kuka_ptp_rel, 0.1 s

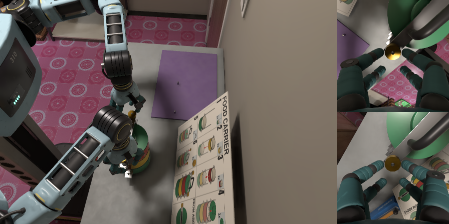R joints 86 45 -78 105 -90 100 -164, 464 -171 197, -1 0 -100, 74 67 0, 29, tips 19 -22 130, 19 22 131, -19 20 130, -19 -20 130. L joints 102 20 -96 96 -79 87 -62, 440 17 198, 0 0 -100, -74 -67 0, 30, tips 18 23 131, 19 -23 131, -19 -22 130, -19 22 131. Torso joints 689. Base. Camera 617 -453 916, -5 55 -83, 100 9 0

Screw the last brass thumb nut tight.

R: GRIP(29.5)
R: SET_middle({middle_x 0.0, middle_y 1.3, middle_z 0.7})
R: SET_ring({ring_x 0.0, ring_y -1.1, ring_z -0.5})
L: PTP_REL {A1 -0.06, A2 0.07, A3 0.03, A4 0.07, A5 -0.06, A6 0.01, A7 0.02}
L: GRIP(29.4)
